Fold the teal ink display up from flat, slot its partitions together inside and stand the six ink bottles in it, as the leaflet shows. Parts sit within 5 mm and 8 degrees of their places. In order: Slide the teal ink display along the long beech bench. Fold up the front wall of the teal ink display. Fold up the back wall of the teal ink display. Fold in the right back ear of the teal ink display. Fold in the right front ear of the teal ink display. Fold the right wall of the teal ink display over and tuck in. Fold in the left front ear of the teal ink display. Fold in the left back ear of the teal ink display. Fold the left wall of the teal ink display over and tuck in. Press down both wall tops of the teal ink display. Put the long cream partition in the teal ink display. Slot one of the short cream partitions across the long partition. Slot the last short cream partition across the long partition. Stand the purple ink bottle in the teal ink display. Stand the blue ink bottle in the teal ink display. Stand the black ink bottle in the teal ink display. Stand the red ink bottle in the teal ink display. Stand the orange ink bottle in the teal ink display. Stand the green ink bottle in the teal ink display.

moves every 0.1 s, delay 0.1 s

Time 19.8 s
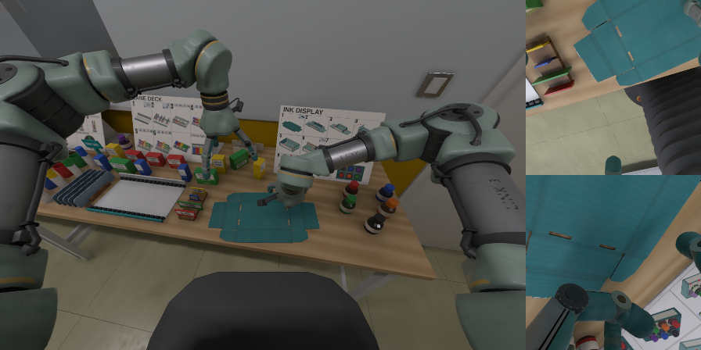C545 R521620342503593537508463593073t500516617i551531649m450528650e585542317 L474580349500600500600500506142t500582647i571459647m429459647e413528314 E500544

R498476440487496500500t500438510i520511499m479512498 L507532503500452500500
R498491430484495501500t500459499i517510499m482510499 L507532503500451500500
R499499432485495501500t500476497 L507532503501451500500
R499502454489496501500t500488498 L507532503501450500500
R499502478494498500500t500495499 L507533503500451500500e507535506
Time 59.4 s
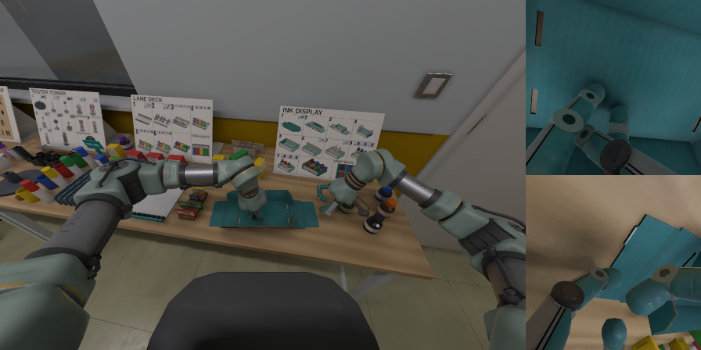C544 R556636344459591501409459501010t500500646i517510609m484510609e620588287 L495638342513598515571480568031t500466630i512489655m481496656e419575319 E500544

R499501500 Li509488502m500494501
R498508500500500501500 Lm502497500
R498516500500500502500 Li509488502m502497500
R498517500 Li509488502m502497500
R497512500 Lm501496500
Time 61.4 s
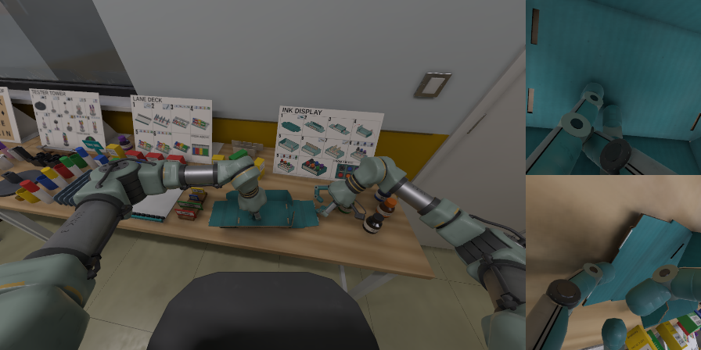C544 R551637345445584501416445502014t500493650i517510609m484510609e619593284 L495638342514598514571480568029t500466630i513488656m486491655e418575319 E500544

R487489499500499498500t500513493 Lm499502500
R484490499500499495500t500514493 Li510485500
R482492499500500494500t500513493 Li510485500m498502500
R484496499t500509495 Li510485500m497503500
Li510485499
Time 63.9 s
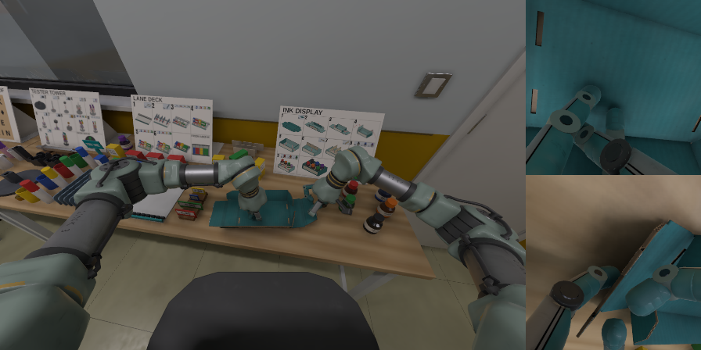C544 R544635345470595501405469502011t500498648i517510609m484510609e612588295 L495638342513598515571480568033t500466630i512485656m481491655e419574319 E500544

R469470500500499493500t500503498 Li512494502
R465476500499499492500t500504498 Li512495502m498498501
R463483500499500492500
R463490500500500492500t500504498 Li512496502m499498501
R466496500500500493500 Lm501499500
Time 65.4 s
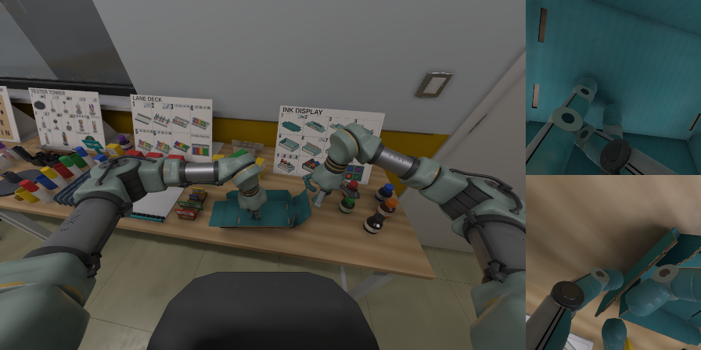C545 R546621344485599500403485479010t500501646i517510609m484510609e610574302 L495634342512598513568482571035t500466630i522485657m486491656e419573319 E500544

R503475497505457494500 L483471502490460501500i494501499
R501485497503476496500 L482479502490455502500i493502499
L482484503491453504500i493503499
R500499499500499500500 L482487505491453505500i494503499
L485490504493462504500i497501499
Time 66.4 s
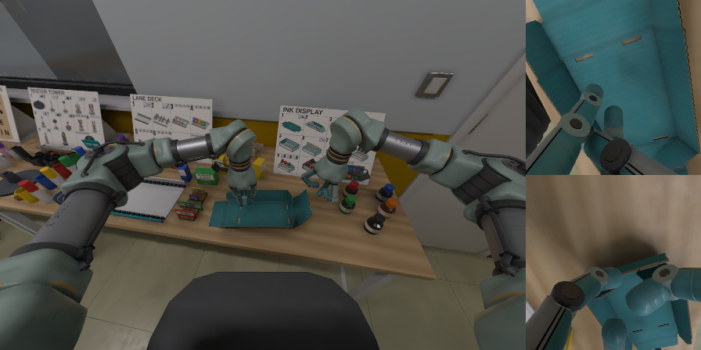C545 R548614344491600500423493437010t500500647i517510609m484510609e610563303 L485621344500600500484500599029t500466630i511488655m485492655e419565320 E500544

L500499499i503498501
Rt500499500 Li503498501
Rt500488505i503501511m497501511 Li504498501
Rt500461509i517510531m483509531 Li503498501
Rt500436504i540523537m460523537 Li503498500
Rt500439497i548528525m452528525
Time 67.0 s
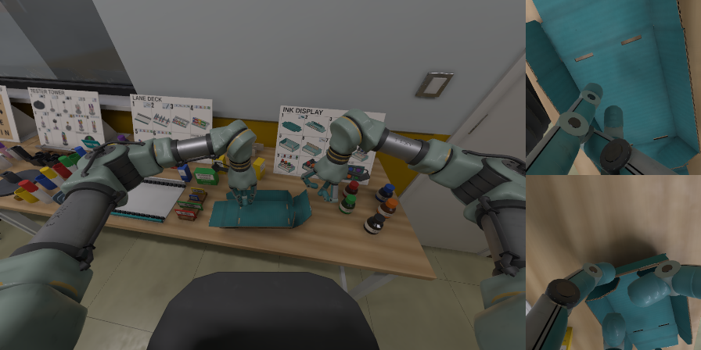C545 R548614344491600500423493437025t500486652i520512622m480512622e610563303 L485621344500600500484500599030t500466630i513487656m485492655e419565320 E500544

Rt500455491i535520509m465520509 Li500500499
Ri520511499m480511499 Li499501500
hold
hold
Rt500499500
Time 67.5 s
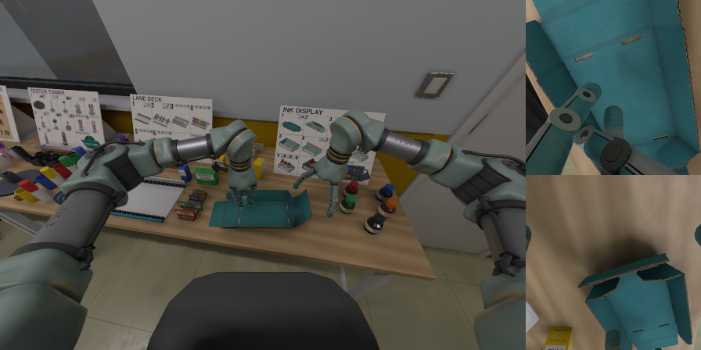C545 R548614344491600500423493437142t500419647i570540647m430540647e610563303 L485621344500600500484500599031t500466630i514487656m485492655e419565320 E500544

hold
Lt500505504i503498500m496498501
Lt500532520i523488501m477487502
Lt500566526i554472493m447470494
Lt500593516i567466483m436463483
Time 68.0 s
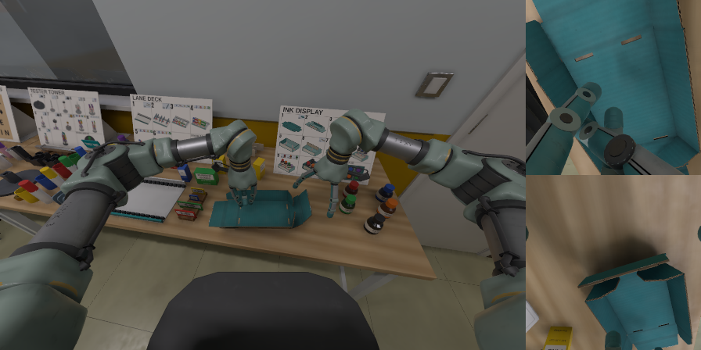C545 R548614344491600500423493437142t500418647i571541647m429541647e610563303 L485621344500600500484500599032t500475637i518485656m480489656e419565320 E500544

Lt500602487i562468471m440465471
Lt500578473
Lt500545474
Lt500519485
hold
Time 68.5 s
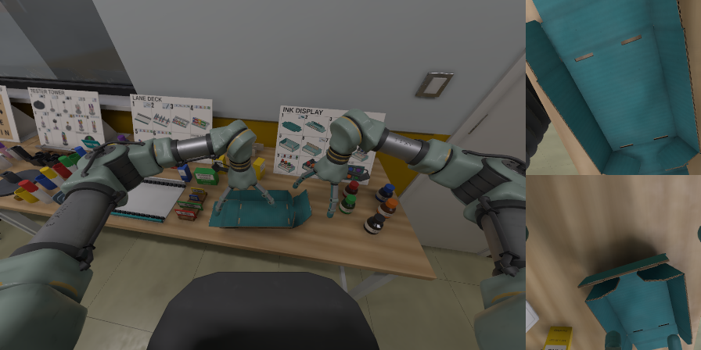C545 R548614344491600500423493437142t500418647i571541647m429541647e610563303 L485621344500600500484500599142t500602633i593446631m407446631e419565320 E500544

R499498499500499500500t500502500i498499500m502499500 L499499499500499500500
R500499500501488500500t500510500i491495500m509495500 L499500499500489500500
R502499502503472501500t500511500i489494500m510494500 L498500499500474500500e502512499
R504499503504460502500t500510500i490495500m510495500 L498501499500462500500
R505499503505456502500t500507500i491495500m509495500 L498501498500457500500
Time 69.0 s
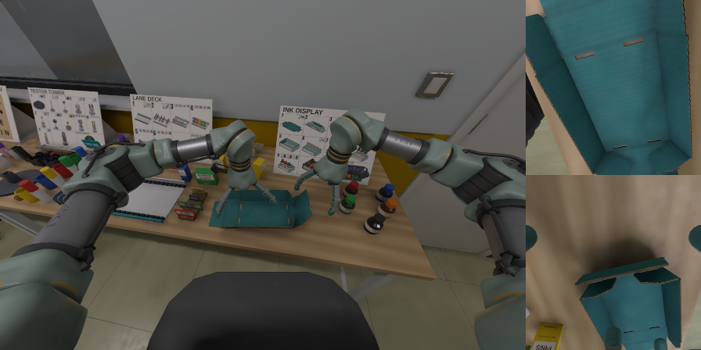C545 R548614344491600500433494426130t500427647i563536647m437536647e611562303 L485621344500600500471500596142t500609627i593446631m405445629e419567319 E500544

R505499503505455502500t500506500i490494500m510494500 L498501498500457500500
R505499503506455502500t500505500i490494500m510494500 L498501498500457500500
R504499503506455502500t500506500i491494500m510494500 L497501499500457500500e501507499
R504499503506455502500t500507500i490494500m510494500 L497501499500457500500
R504500503507455502500t500508500i490494500m510494500 L497500499500457500500e500501500
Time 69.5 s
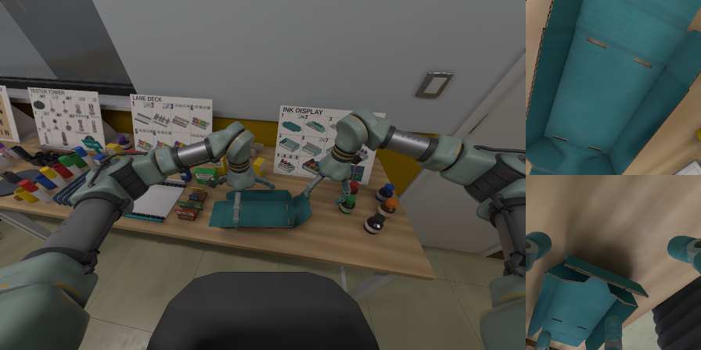C545 R551614346487599500499500400101t500437647i549528647m451528647e613558302 L484622344500600500416500554142t500609627i593446631m405445629e419573318 E500544

R505500503507455502500t500509500i490495500m510494500 L498501499500458500500
R505500503507455503500t500509500i490494500m510494500 L498510499500469501500e502503500
R505500503507455503500t500509500i489494500m511494500 L499523499500483500500e502511498
R505501503508455503500t500508500i489494500m511494500 L499533499500495500500
R505502503509456503500t500511499i489494499m511494499 L499536499
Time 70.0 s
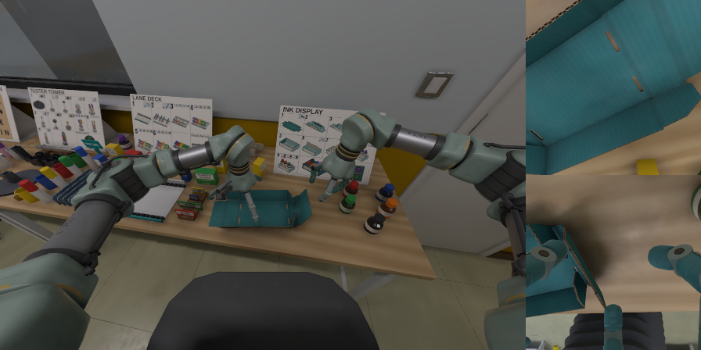C545 R553614348483599500566511425069t500450647i534520647m466519647e615556300 L483626344500600500400500502142t500609627i593446631m405445629e419575318 E500544

R503501502507467502500t500512499i489494499m511494499 L499527499
R501500500504483501500t500513500i495497500m505497500
Rt500512500i496498500m504498500
R499498499500499500500t500512500i498499500m502499500
Rt500505498i492495497m508495497
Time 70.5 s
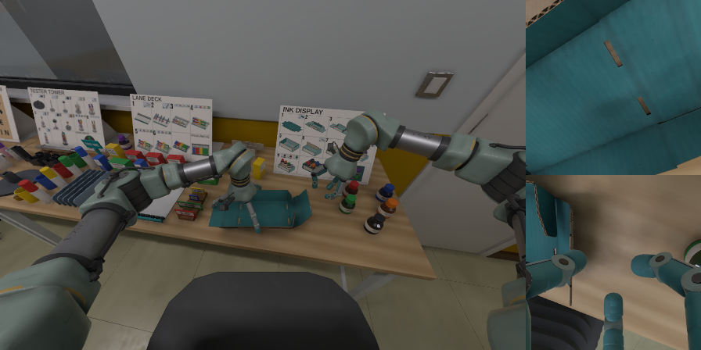C545 R554615349480598500590519462039t500468647i522513647m478513647e616555299 L483637344500600500400500501142t500609627i593446631m405445629e419581316 E500544

Rt500501500i499500500m500499500 L499499499
Rt500505498i495497498m505497498
Rt500518494i483490491m517490491
R499498498t500503501i502501501m498501501
R499498497m494504503 L498499499
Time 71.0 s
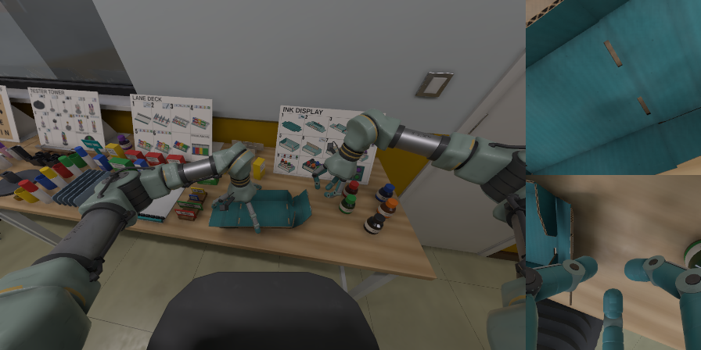C545 R554615349480598500591518462018t500480644i514508644m486508644e616555299 L483637344500600500400500501142t500609627i593446631m405445629e419581316 E500544

hold
Rt500497501
hold
hold
R502502501504484502500 L500498499t500499501i498501501m502501501
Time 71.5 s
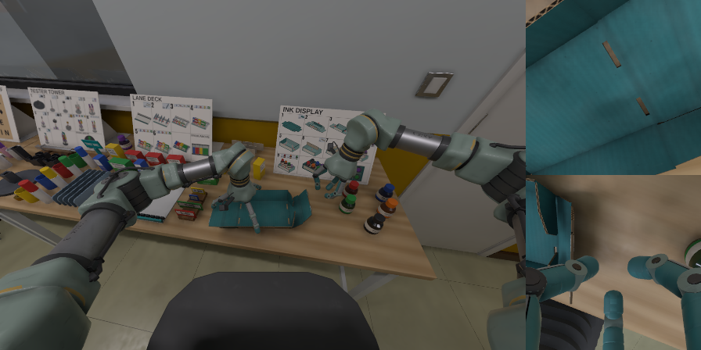C545 R554615349480598500591518462029t500477647i520511646m481511646e616555299 L483637344500600500400500501142t500609627i593446631m405445629e418581316 E500544

R504506502507470504500 L501496499t500490508i490505507m510506507
R505513502508469506500 L502495499t500488510i489506509m512507509
R504518501506479507500 L502495499t500488509i501500499m499499499
R503521500503490508500 L501496499t500488509i503498497
R501521499501496508500 L501497499t500489507
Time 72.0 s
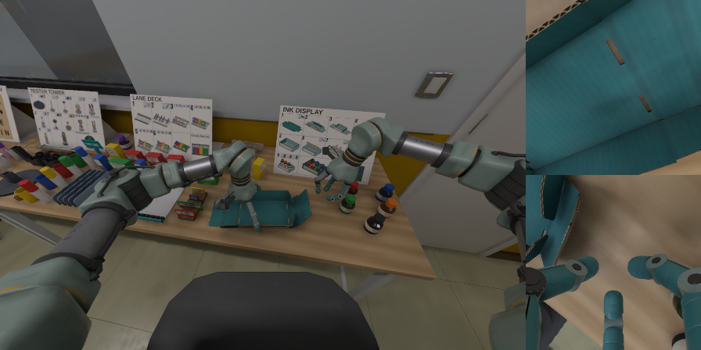C545 R556621350472596500596528497029t500477647i520511646m481511646e618558297 L484636345500600500400500501142t500596638i588450635m411449634e419581316 E500544

R501521499500499507500 L501496499t500499500i496502502m505503503
R501522499501500507500 L501496499t500490503i481511511m521512512
R501521499501501507500 L501496499t500499501i494504505m506504505
R501520498500501507500 L501496498t500501501i501500500m498499499
R501513499500500505500 L501496498t500504499i506496496
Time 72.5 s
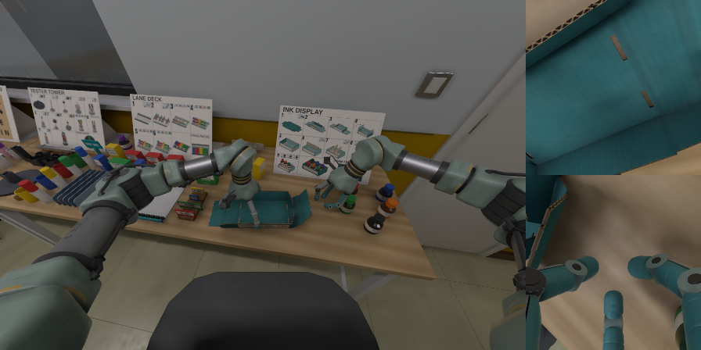C545 R556631350461592501592539499029t500477647i520511646m480511646e621566293 L484634345500600500400500501142t500586643i581454639m418453638e420580317 E500544

L501496499t500500501i504497497
L501496499t500498500i495503503m507504504
L501496499t500484505i476514511m525514512
L501495499t500499501i497502502m501500500
Lt500494502i490505505m511506505
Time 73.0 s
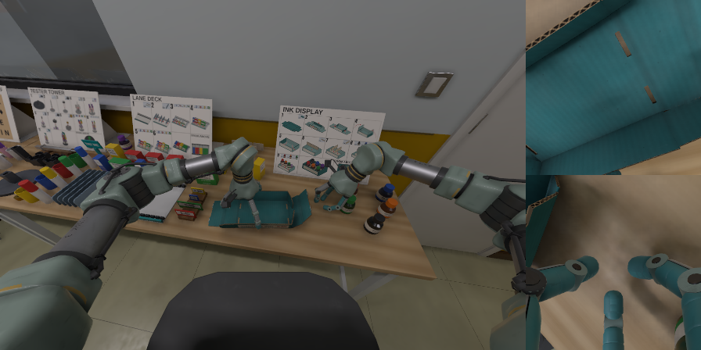C545 R557634350458591500591542499029t500477647i520511646m480511646e621569292 L486633344500600500400500501142t500580646i576457641m423456641e420579317 E500544

L499502499500500497500t500483504i475513507m526514508
L499506499500500494500t500466505i456525507m545526508
L498510499500500492500t500509497i502498501m499499502
L497513498500500492500i509491499m491491499
L496515498500500493500t500525494i511489497m490489498
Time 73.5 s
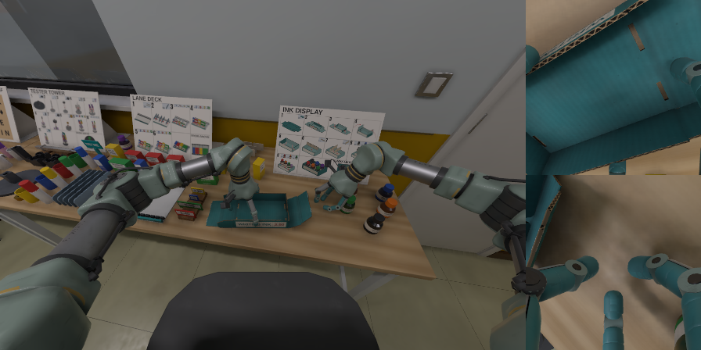C545 R557634350458591501591542499029t500477647i520511646m480511646e621569293 L486634345508600500400508501134t500570649i569464646m431464646e418582316 E500544

L498511499500500493500i507492497m494493497
L499507499500500493500
L499506499500500495500i500498500m501498500
L499505499500500497500i497500501m502499501
Li496501502m503500502
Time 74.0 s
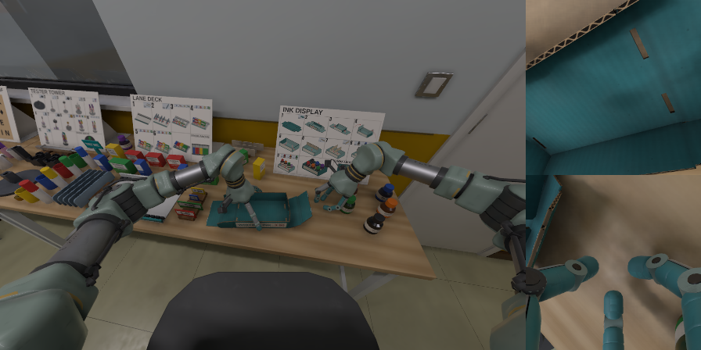C545 R557634351458591501591542499029t500477647i520511646m480511646e621569293 L486638345516599500401516501142t500588643i579453642m421454642e414588313 E500544

Li496502502m504501502
L498505499500500497500t500497502i496502502m505502502
Lt500496502i495503502m506503502
Li494503502m506503502
R498499499 Lm505503502
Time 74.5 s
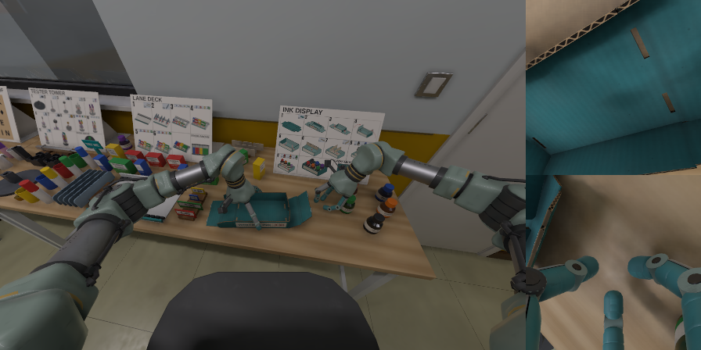C545 R557634351458591500591542499029t500477647i520511646m480511646e621569293 L486638345516599500401516501142t500588643i577455643m424455643e414588313 E500544

R494499499 Lt500497501i494503503m505504503
R490499499 Lt500494503i490506505m509506505
R491498499 Lt500494502m509506504
hold
hold
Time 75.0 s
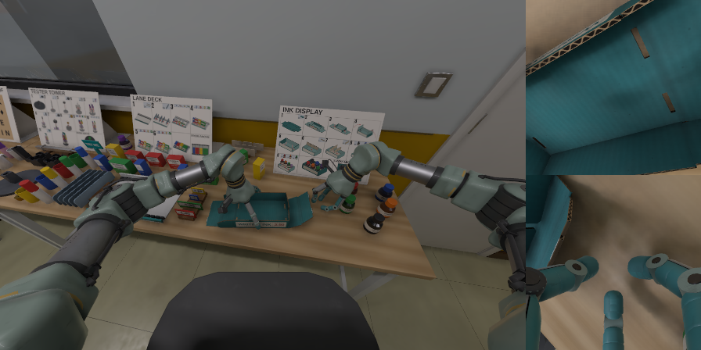C545 R554634351458591500591542499029t500477647i520511646m480511646e620570294 L486638345516599500401516501142t500588643i572458646m426457644e414588313 E500544

hold
R484495499500501504500
R469491499500501508500
R458489499500500509500 Lt500495503i496503502m506504503
R458489500500500509500 Lt500496502i498502501m503502502
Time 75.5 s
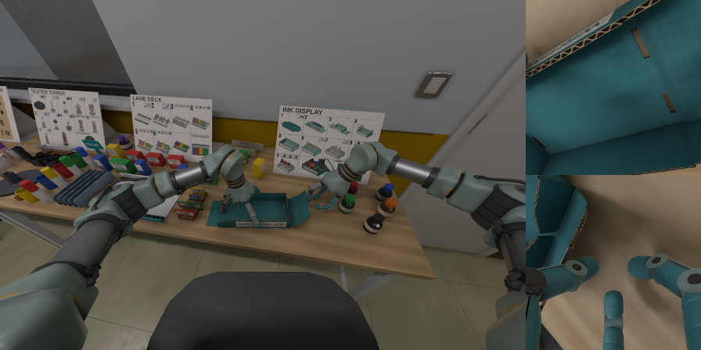C545 R547632351452588501588548498029t500477647i520511646m481511646e619571295 L486638345516599500401516501142t500588643i571459646m429459645e414588313 E500544

R461492500500500508500 Lt500497502i499501501m500500501
R464495500500500508500 Lt500498501i499500500
R470498499 Li500499500m499500500
R475498500t500499500 Lt500499500
R481500500 Li501500500
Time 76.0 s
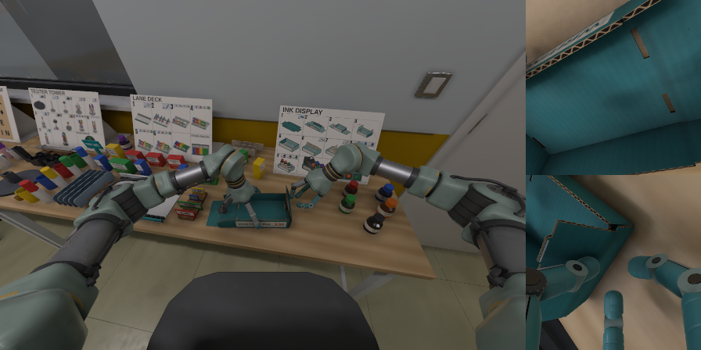C545 R531630351443582501582557498029t500478646i520511646m481511646e613575299 L486638345516599500401516501142t500588643i572458646m427458645e414588313 E500544

R486502499
R489504499500500497500t500495502 Lm501499500
R490506498500500494500
R491507498500500489500t500493503 Li500499500m501499500
R492506498500499485500t500492504 Lt500497502
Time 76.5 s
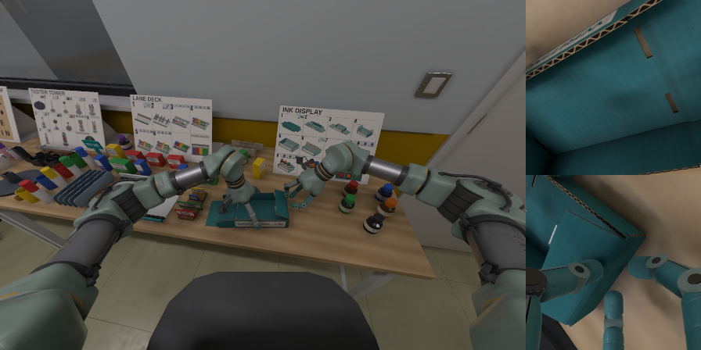C544 R526630351446584501584554498027t500481644i520511646m481511646e609575302 L486638345516599500401516501142t500590642i573458645m426458645e414588313 E500544

R493506498499499481500t500492504
R495505499499500479500t500495502
R496505499500500478500t500497501
R497506499500500477500t500499501 Lt500498501
R496509499500500478500
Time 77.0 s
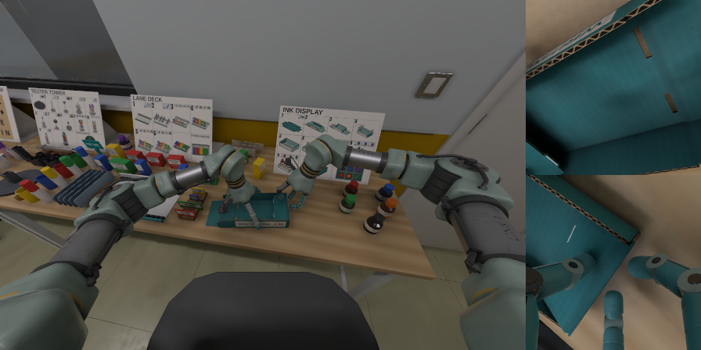C544 R525632351472596501596528499032t500473648i520511646m481511646e600567311 L486638345516599500401516501142t500590642i574457645m426458645e414588313 E500544

R496512499500501480500t500501500
R496515500500501484500t500503499
R497515500500500487500t500504499
R498510500500500491500t500504499
Rt500504499
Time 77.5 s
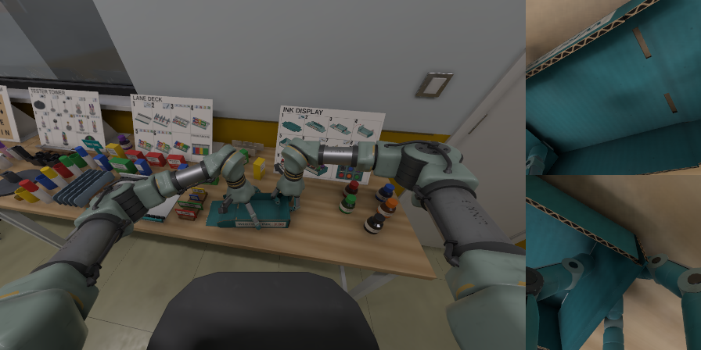C545 R523638351498600500600502499032t500474648i520512646m481512646e586562318 L486638345516599500401516501142t500590642i574457645m426457645e415588313 E500544

R500501499t500504499
Rt500504499
hold
hold
Rt500503499
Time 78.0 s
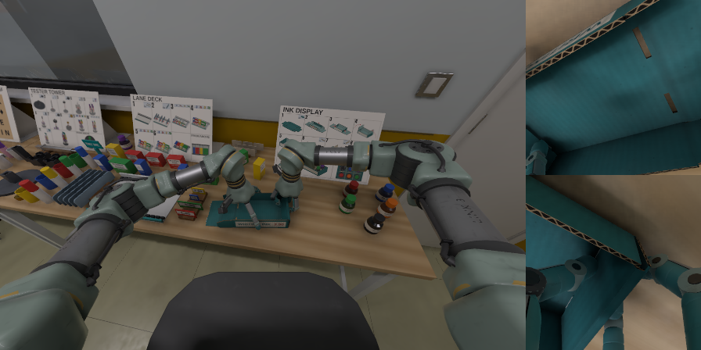C545 R523639351500600500600500498030t500476647i520512646m481512646e583562319 L486638345516599500401516501142t500590642i574457645m426457645e415588313 E500544

Rt500502499i496498500m504497500
R501498499
Rt500501500i496498500
Ri496497500m505497500
R500498499i496497500m500499500
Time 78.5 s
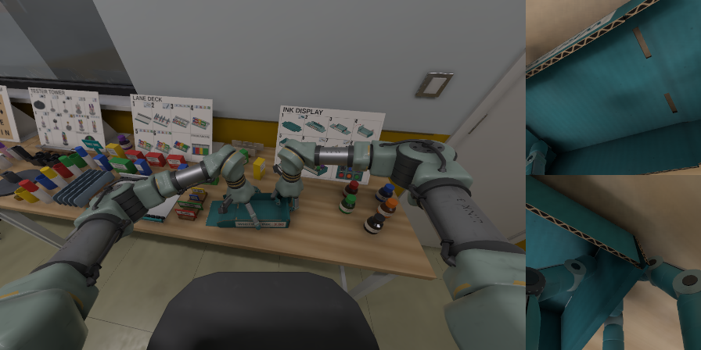C545 R523638351500600500600500498026t500476647i517510647m483510647e584562319 L486638345516599500401516501142t500590642i574457645m426457645e415588312 E500544

Rt500504499i496497499m502499499
R500498499t500517492i483490489m518489489
Rt500530484i470482476m532481475
R500498499t500534478i466479467m535479467
Rt500526483i473483474m527483473
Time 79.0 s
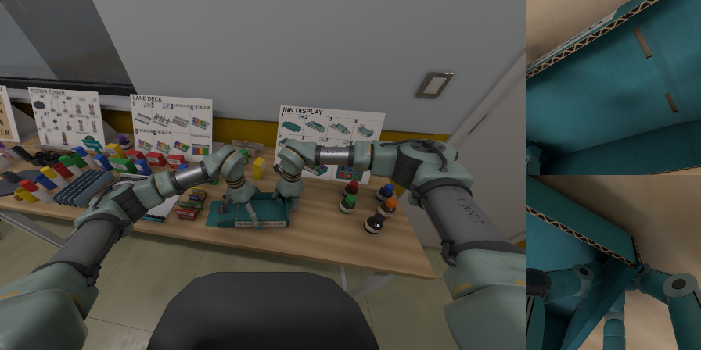C545 R524638351500600500600500498003t500485644i505504641m495504642e584562318 L486638345516599500401516501142t500590642i574457645m425457644e414588312 E500544

Rt500527483i472483473m528482473
R500498500
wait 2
R500497499 L499501498
R501496499 L501498498
R506496499t500527482 L506498498
R512498499 L512498498
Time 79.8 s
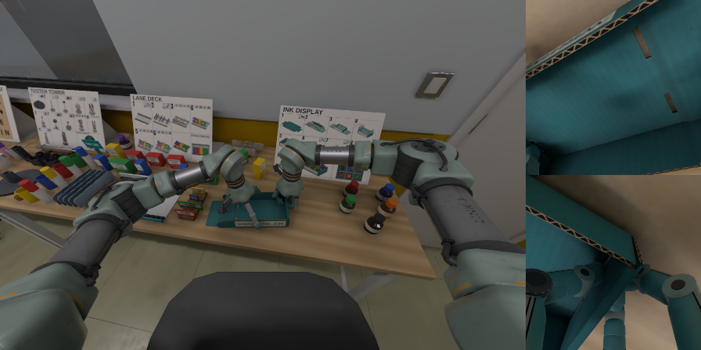C545 R524638351500600500600500498003t500485644i505505641m495505642e584561318 L486638345517599500401517501142t500589643i574457645m425457644e414588312 E500544

R516499498 L516499498
R518499499 L518499498
R518498499 L518499498
R517498499 L517499499
R516498499 L517499499
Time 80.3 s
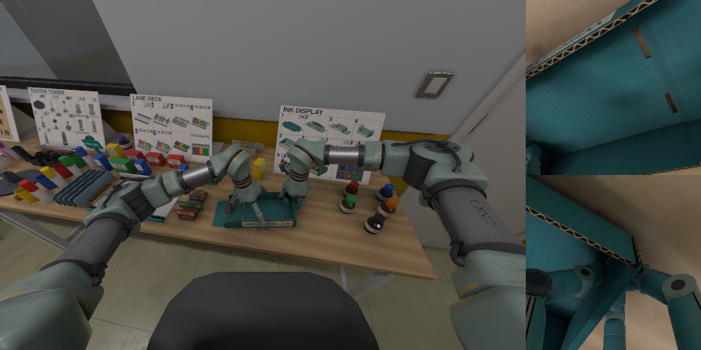C545 R531637350501600500600499498003t500485644i505505641m495505642e589560316 L493638344518598500402518501142t500589643i574457645m425457644e419589314 E500544

R516499499 L516500499
R516498499 L517500498
R517498499 L517499499
R517498499 L517499499
R516499499 L517499499
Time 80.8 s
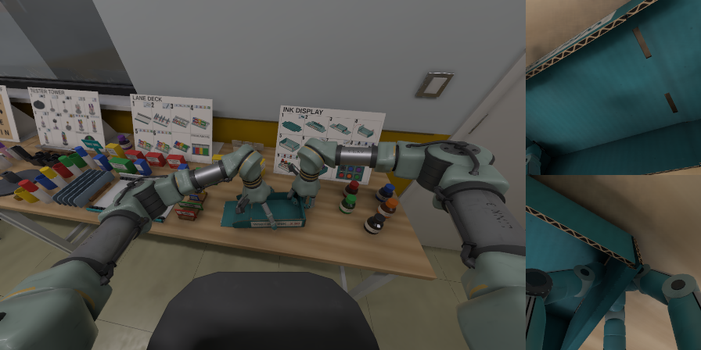C545 R539637350501600500600499498003t500485644i505505641m495505642e596560313 L501638344518598500402518501142t500589643i574457645m425457644e426589316 E500544

R516499499 L516500498
R515498499500500501500 L515500498
R510499499 L510503498
R504500499 L505506499
hold
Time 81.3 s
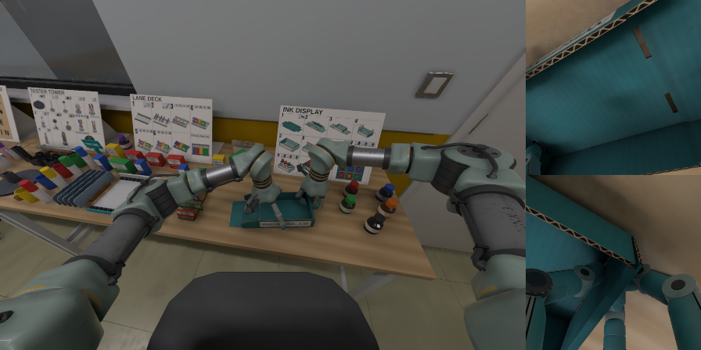C545 R546637350500600500600500498003t500485644i505505641m495505642e601559310 L508638344518598500402518501142t500589643i574457645m425457644e433589317 E500544

hold
L498505499
hold
R500498499
Li499500500m501500500
L498502499t500500499i502499498m498498499
L498499499t500504497i507496495m494496495
